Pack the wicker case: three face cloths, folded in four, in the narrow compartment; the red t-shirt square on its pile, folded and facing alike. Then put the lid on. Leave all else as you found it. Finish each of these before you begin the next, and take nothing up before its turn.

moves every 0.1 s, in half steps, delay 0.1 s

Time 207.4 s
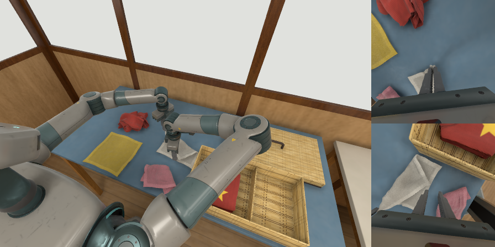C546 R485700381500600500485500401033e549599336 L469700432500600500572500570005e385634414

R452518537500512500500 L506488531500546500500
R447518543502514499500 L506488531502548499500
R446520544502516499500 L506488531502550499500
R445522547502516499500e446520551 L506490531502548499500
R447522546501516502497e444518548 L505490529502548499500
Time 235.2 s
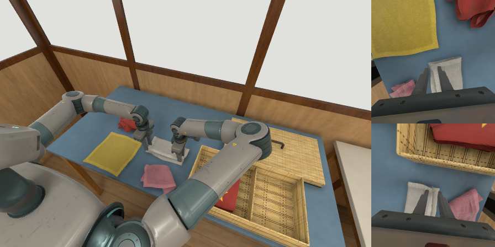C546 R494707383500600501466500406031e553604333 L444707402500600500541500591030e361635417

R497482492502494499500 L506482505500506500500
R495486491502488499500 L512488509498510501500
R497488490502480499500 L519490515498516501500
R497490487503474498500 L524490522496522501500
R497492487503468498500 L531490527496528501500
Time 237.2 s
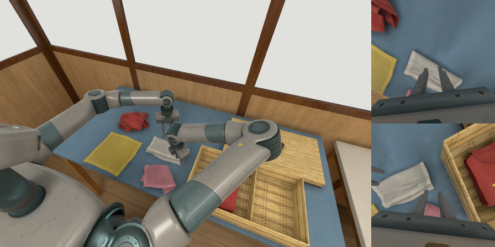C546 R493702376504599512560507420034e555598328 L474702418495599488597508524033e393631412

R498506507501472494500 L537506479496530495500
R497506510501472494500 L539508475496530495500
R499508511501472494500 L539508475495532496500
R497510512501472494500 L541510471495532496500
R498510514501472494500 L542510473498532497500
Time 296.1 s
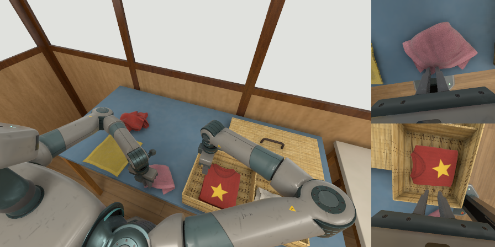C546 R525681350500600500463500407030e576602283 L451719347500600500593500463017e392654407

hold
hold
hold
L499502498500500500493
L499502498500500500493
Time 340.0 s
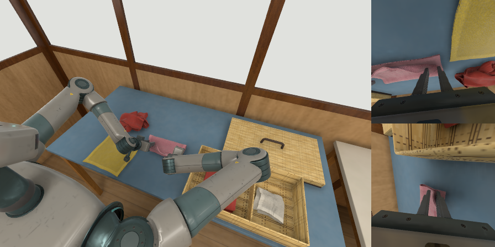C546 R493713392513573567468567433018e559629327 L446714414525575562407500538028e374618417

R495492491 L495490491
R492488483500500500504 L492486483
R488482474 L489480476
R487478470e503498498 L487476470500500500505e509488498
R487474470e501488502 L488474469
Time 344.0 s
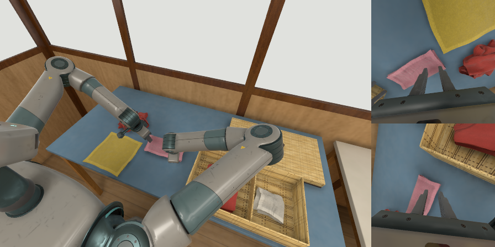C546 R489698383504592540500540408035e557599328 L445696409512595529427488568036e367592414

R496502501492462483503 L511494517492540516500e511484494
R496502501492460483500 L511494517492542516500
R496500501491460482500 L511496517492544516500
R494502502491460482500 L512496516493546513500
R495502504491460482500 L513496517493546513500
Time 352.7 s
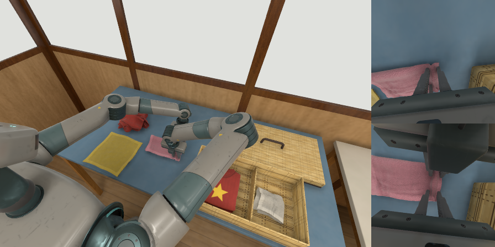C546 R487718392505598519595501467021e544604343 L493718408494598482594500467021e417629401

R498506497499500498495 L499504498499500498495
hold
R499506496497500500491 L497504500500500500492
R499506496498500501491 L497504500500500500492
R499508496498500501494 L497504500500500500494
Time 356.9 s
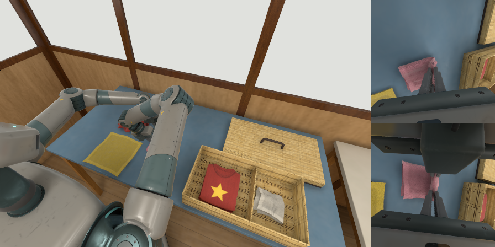C546 R461705401552586502581452468008e488598370 L467705417541585467584451477008e357634417

R480514503496500485500e458548515 L481514505495498486500
R484516502496500488500e466548511 L482516503496498488500
R484516502497500490500e467550510 L485516504496498488500
R487518503497502490500e473552508 L485516504496498488500
R487518503497502490500e470554508 L488518504496498488500
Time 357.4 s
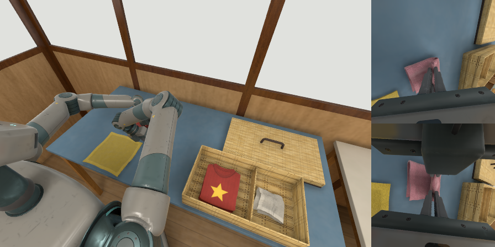C546 R457708402560580499576443470008e480607372 L462708418549580465579443480008e349639415

R490518500497502490500e474548505 L490518503497498490500
R492518499497500490500 L491516502497498490500
R494514499 L493512500
R494510499499500496500e488530501 L496508501498500494500
Re496522501
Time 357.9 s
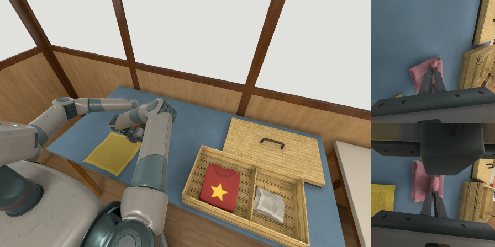C546 R455712403565576497572437470008e475615373 L460712419554576463576437482008e345644414

R500502497
hold
hold
hold
L500498497502498499500
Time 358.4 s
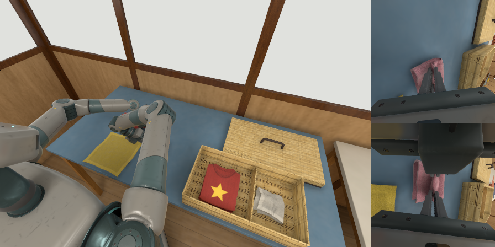C546 R455713403565576497572437470008e475616373 L460713419555575463575436482008e345645414

hold
hold
L502498499500500500500
hold
hold
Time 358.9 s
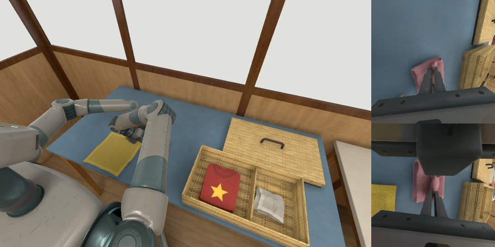C546 R455713403565576497572437470008e475616373 L460713419555575463575436482008e344645414

hold
R500498497500500500504 L502496499500500500510
R502496496500500500516 L503496498500500500516
R502494496 L503494498
R503492498500500500512 L504494495500500500512
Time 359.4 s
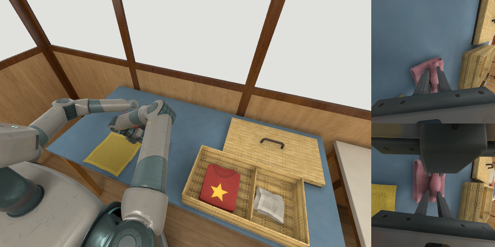C546 R455713402565576497572437470024e475616373 L460712419555575463575436482024e345645414

R503490498 L502492496
R503490498 L502490496
R499490498 L496490498
R494490499 L493490500501500502500
R485490504501500502500 L484490502
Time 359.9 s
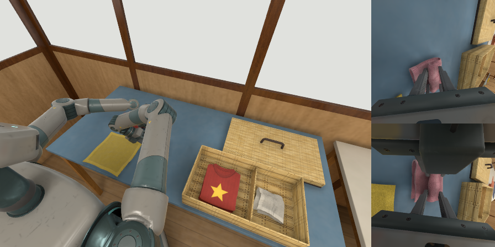C546 R454711403565576497572437470036e475615373 L460711419555575463575436482036e344645414

R479490506502500503503 L478488504502500503503
R473488508502500506500 L472488506502500506500
R469488509503500508500 L470486508503500508504
R469486509503500508500 L469486509503500508500
R469486509503498508500 L469486509503502508500
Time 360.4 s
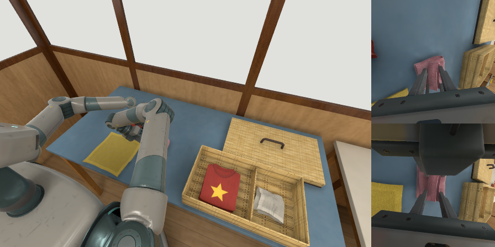C546 R449709405562578498574440469039e473614373 L454709421552578465577439481040e341642414

R469482509503498510500 L467484510503502510500e492474503
R468478507503498513500 L469480509504502512500
R466474508505498516500 L467472510505502516500
R467470510506498518500 L466470508507502520500
R467468510507498520500 L466468508507502520500
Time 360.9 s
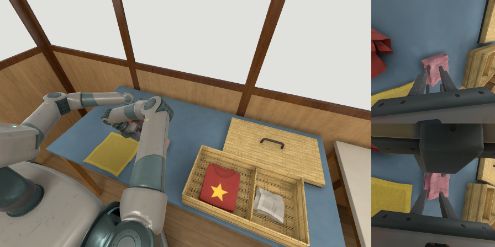C546 R442705407555584501580448469039e473610373 L447704423544583466582447479040e339635415

R470470508507500520500 L468470507507502520500
R476476505505500516500 L475474507505502516500
R484482505504500512500 L484480505504502512500
R491488502
L497494500
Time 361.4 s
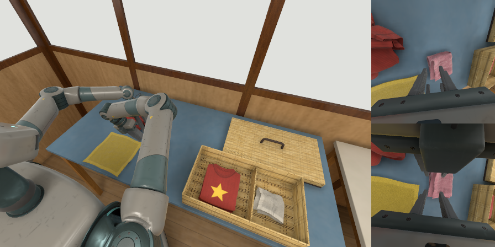C546 R437700409546589504585458468039e477607372 L442700425535588469587457476040e339629415

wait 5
L502498496
R503498498 L504498495
hold
hold
R502498496
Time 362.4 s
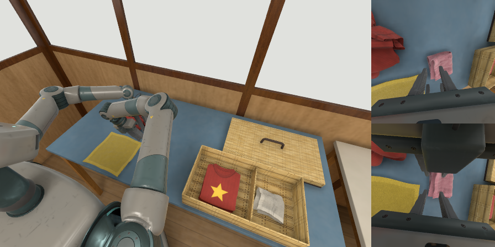C546 R437700409545589505585458468039e477607372 L442700425535589469587458476040e340628416

hold
hold
R503498498500500503503 L496494498501498502500
R503496498501502504504 L488490501501498504500
R505496496503506508500 L476482505503496508500
R506494495506510508500 L465474510505494509500e487472500
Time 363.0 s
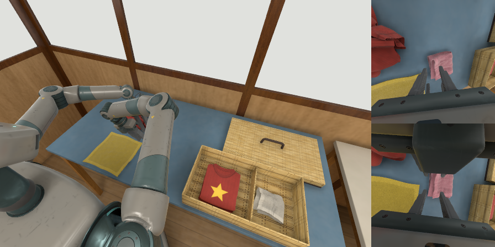C546 R437700409544590505585460467043e479606372 L440699425533589470588459476040e339627416

R510494493507514512500 L453468514506492511500e475464497
R510494493508516514503 L445462517505490514500
R512494493509520515500 L436458519507488515500
R512494493508522517500 L431456518506488518500
R514494492509524518500 L426456519509486518500
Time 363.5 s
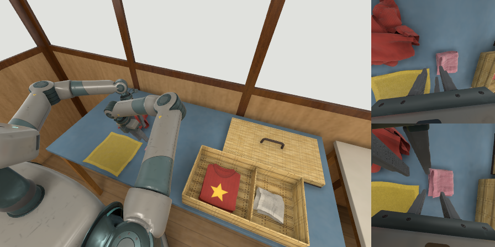C546 R439699408535593505584471454046e488605371 L428691429527594477593469482040e332619414

R511494491509526518500 L426458519507486520500
R514494492509528518500 L427460520509484518500e469462489
R512494493508528517504 L432464517508484517500e467464487
R511494494507526515500 L437472513507482515500e470470488
R509496495505526514500 L442480510505482514500
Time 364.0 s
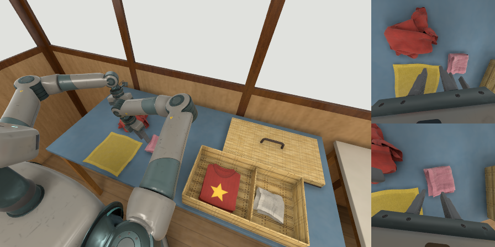C546 R441698407525597505577483438050e496605369 L415684433518597484598480490040e325612412

R509498495505526514500 L449488506504480512500
R509500495504528512500 L456494501503478510500
R508500497506530511500 L457500493503476510500
R507502500505532509503 L456504489503472510500
R507502502505534509500 L454508483502468509500
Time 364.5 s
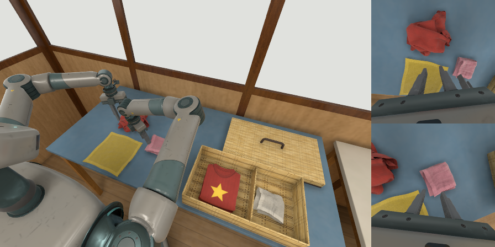C546 R443698407517598505562493422053e504606367 L403683434511599490599489508040e317609408

R508504504505536509500 L453510478500464510500
R509506505505540509500 L451514472500460510500
R509508505505542509503 L451514469500458510500e463498481
R509510505503542510500 L450516465502456509500e457498477
R509510505503542510500 L449516463502454509500
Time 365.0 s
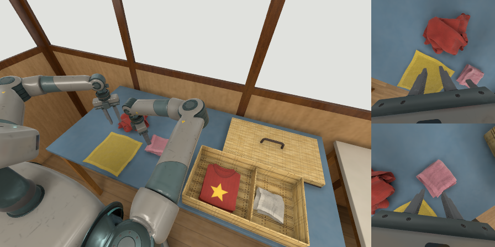C546 R444700408512599503540498408056e508608366 L393686430508599493594495533040e310609405

R510510507503544510500 L450518461502454509500
R510508507503544508500 L450520461502452509500
R509510508503542508500e512510496 L451520459502454506500
R509510508500542507503e506510498 L453520458502454506500
R510510510500540507500 L455518459502456506500e463508475
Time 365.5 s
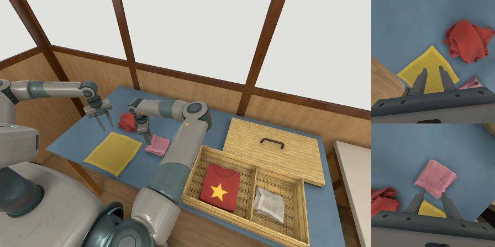C546 R446702410506600502506502400058e512611365 L382690421504600497575499566040e298611398

R510510510500538507500 L457518460502456506500e470508478
R509508508502536506500 L461518462502458506500e471506479
R508510507501534504503 L464518462501460504500
R506508505501530504500 L466516466501466504500
R506506505499526506500 L470514468502470503500
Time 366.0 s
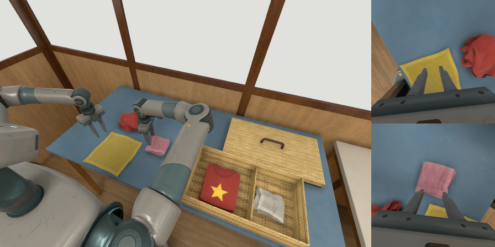C546 R448705412502600501479502402062e513613364 L373695413501600499552500585040e291613393

R506504505500522503500 L474512472501474502500
R505504504500520503500 L480508475501478502500
R504502502500514503500 L487506483501484502500
R503502500500510503503 L490504487501488502500
hold
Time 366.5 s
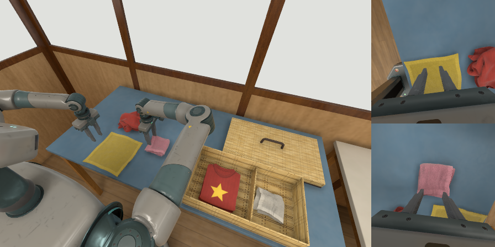C546 R449706414500600501467501406062e514614364 L369697409500600500539500592040e288614390

hold
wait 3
R500504497
R500512497
R500524497
R502532499
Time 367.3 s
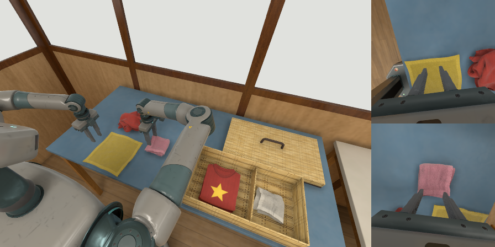C546 R449707414500600500466500406065e514616364 L368697409500600500537500593040e287614389

R502534499
R502532499
R500528497
R500522497
R500518497502500499497
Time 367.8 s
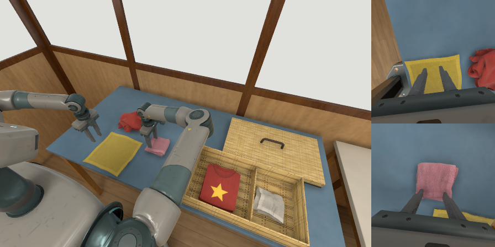C546 R449714414500600500466500406065e514621364 L368697409500600500537500593040e287614389

R500516497502500499509
R500514497
R500512497
hold
hold
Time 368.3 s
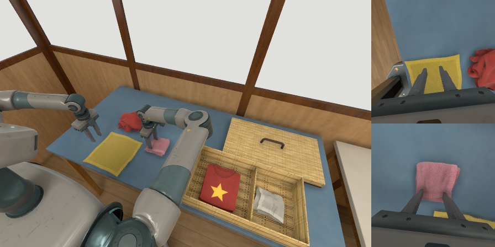C546 R449717414500600501466501406064e513622364 L368697409500600500537500593040e287614389

hold
hold
hold
R500508497498500501494
hold
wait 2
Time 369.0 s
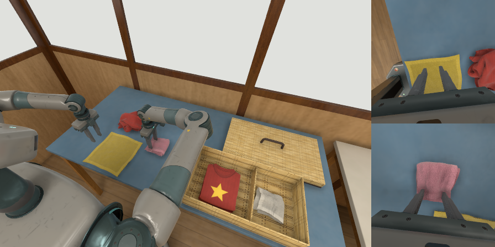C546 R449717414500600501466501406059e513622364 L368697409500600500537500593040e287614389

R502508496500500500495
hold
hold
hold
R501508494500500500494
hold
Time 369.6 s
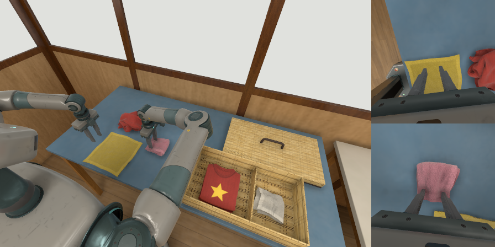C546 R449717414500600501465501406049e513622364 L368697409500600500537500593040e287614389

hold
hold
R502508496498500501495
hold
hold
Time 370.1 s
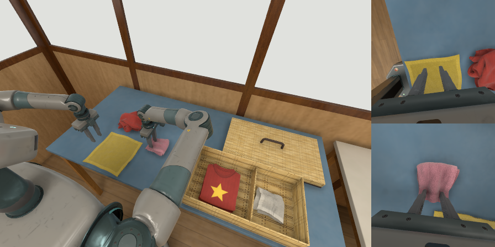C546 R449717414500600501465501406045e513622364 L368697409500600500537500593040e287614389

hold
R502508496500500500494
hold
hold
hold
